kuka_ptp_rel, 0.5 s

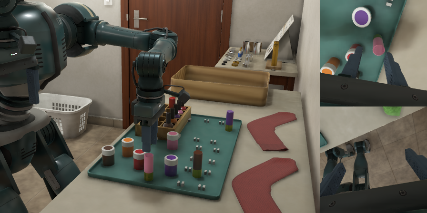R joints 118 76 -89 128 -67 107 -124, 310 -301 269, 0 0 -100, 0 -100 0, 110. L joints 85 11 -87 84 -95 91 83, 463 -11 105, 0 0 -100, 17 -98 0, 40. Torso joints 383. Base. Camera 886 -786 520, -43 84 -33, 89 46 2

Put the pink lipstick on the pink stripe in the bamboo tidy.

R: PTP_REL {A1 -0.03, A2 0.06, A3 -0.01, A4 -0.04, A5 -0.04, A6 0.00, A7 -0.11}
L: PTP_REL {A1 -0.31, A2 -1.48, A3 -0.29, A4 -1.91, A5 -0.33, A6 -0.40, A7 -0.40}
